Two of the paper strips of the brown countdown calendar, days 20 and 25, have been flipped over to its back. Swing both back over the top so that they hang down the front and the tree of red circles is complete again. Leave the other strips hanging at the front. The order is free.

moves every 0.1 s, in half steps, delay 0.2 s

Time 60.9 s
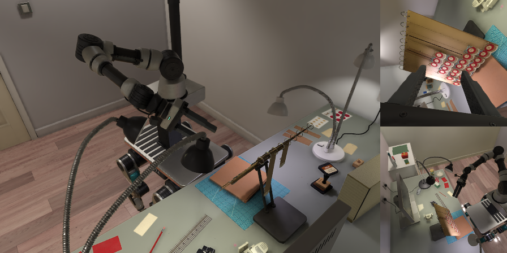C537 R514657452584550480454586522070e394600527

R452638513524498525500
R451626515523496523500
R456608511519496521500e520508460
R463586511515496516500
R476554508
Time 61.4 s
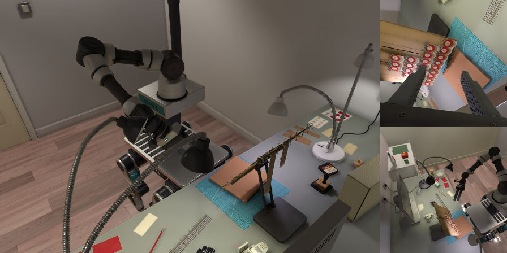C537 R505688455575565489442573535070e398601519

R486528505505498506500
hold
hold
hold
hold
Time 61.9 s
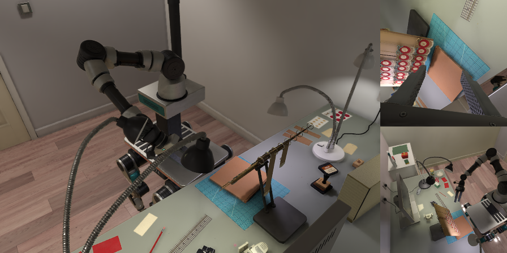C537 R500699457571571495436566538070e399603515

R511498482502500496540
R523498460506498491540
R538496434508496484540
R549494415510494480535
R561492398511494474500
